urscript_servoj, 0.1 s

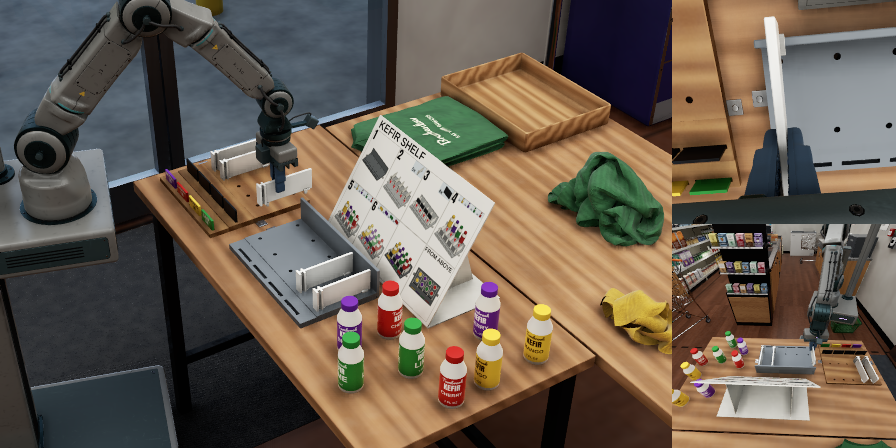R joints 15 33 14 109 -12 39 -11, 544 -34 132, 1 1 -100, 29 -96 0, 5. Torso joints 568. Base. Camera 175 -2008 1438, 20 79 -58, 97 -25 0
servoj([0.2681, 0.5764, 0.2478, 1.9028, -0.2052, 0.6793, -0.1958])
rq_move(243)
set_torso([0.568])
set_base([0.000, 0.000, 0.0000])

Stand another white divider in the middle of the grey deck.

servoj([0.3718, 0.5869, 0.2468, 1.8453, -0.1998, 0.7253, -0.3118])
rq_move(254)
set_base([0.000, 0.000, 0.0001])
